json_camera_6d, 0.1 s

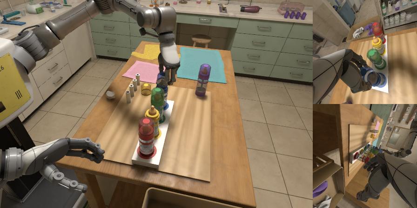R -167 170 485, 88 46 14, 13 -50 85, 78, tips 11 4 134, 24 98 135, 6 98 135, -12 99 132. L 32 -112 820, -12 63 77, -39 -74 55, 44, tips 13 -19 134, 26 -79 135, 7 -79 135, -12 -47 60. Base. Camera 1499, 2 -77 -64
{"right": {"position": [-0.167, 0.170, 0.485], "rotation": [-0.465, 0.731, 0.500, 0.127, -0.503, 0.855], "gripper": 0.078, "thumb": [0.011, 0.004, 0.134], "index": [0.024, 0.098, 0.135], "middle": [0.006, 0.098, 0.135], "ring": [-0.012, 0.099, 0.132]}, "left": {"position": [0.032, -0.112, 0.820], "rotation": [-0.913, 0.238, -0.331, -0.390, -0.741, 0.546], "gripper": 0.044, "thumb": [0.013, -0.019, 0.134], "index": [0.026, -0.079, 0.135], "middle": [0.007, -0.079, 0.135], "ring": [-0.012, -0.047, 0.060]}, "base": [0.000, 0.000, 0.000]}

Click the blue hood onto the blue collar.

{"right": {"position": [-0.167, 0.170, 0.485], "rotation": [-0.464, 0.731, 0.500, 0.127, -0.504, 0.855], "gripper": 0.078, "thumb": [0.011, 0.004, 0.134], "index": [0.024, 0.099, 0.135], "middle": [0.006, 0.098, 0.136], "ring": [-0.012, 0.099, 0.132]}, "left": {"position": [0.032, -0.109, 0.823], "rotation": [-0.914, 0.242, -0.326, -0.391, -0.740, 0.548], "gripper": 0.029, "thumb": [0.015, -0.050, 0.126], "index": [0.024, -0.063, 0.131], "middle": [0.006, -0.064, 0.130], "ring": [-0.011, -0.046, 0.060]}, "base": [0.000, 0.000, 0.000]}
